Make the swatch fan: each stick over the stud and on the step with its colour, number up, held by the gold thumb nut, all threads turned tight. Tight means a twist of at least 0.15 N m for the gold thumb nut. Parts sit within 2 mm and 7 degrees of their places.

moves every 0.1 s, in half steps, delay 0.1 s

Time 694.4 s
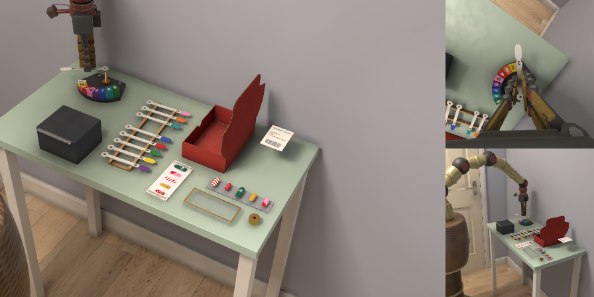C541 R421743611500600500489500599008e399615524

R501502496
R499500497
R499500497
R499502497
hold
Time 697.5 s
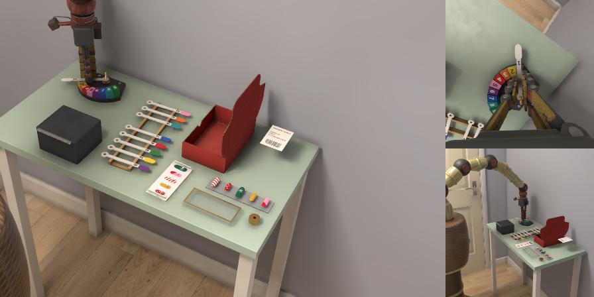C541 R421752611500600500488500599010e400621526

hold
hold
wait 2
R501480496
R503460492
R511436476500492500500
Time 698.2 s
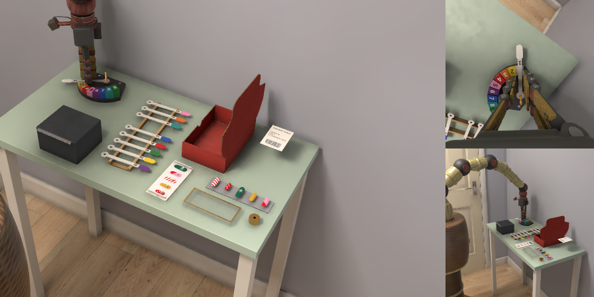C541 R420751611500600500488500599015e400620526

R522428455500480500500
R536434430500454500500
R547450414500428500500
R549466410498412499500
R547476414498408499500
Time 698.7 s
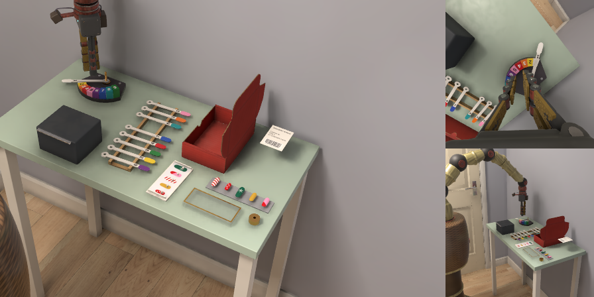C541 R427737598500600501460499592015e402603516

R542482418498408499500
R542484418498408499500
R542486418498408499500
R543490416498406499500
R541496415497406498500
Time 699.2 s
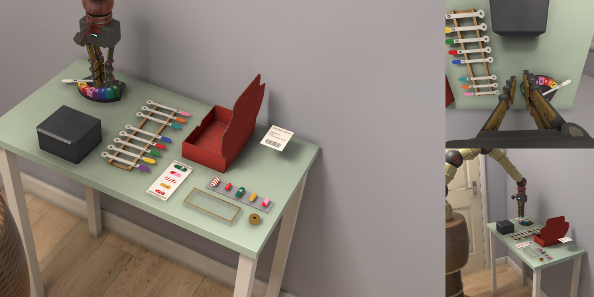C541 R438732578500600501406500534015e408592504

R540500414497408498500
R537504414498408499500
R537506414498408499500
R537510414498408499500
R534512415498410499500
